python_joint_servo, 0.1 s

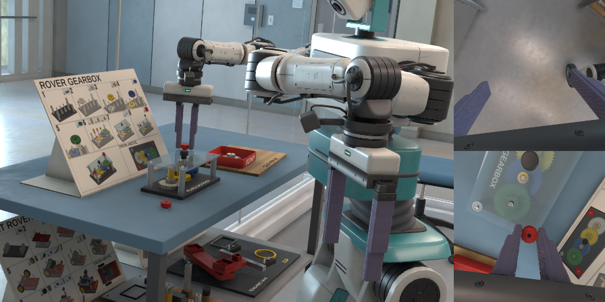R joints 74 79 -71 117 -91 95 149, 374 -377 942, 0 0 -100, 93 -36 0, 24. L joints 94 -7 82 109 83 96 77, 314 517 994, 0 0 -100, 0 -100 0, 128. Torso joints 367. Base. Camera 756 1340 1351, -27 -93 -23, -96 26 8
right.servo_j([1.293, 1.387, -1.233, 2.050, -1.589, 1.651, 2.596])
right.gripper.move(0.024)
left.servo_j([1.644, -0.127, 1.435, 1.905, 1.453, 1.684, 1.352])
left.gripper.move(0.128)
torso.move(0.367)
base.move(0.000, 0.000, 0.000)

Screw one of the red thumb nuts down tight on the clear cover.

right.servo_j([1.286, 1.386, -1.226, 2.050, -1.590, 1.652, 2.643])
right.gripper.move(0.034)
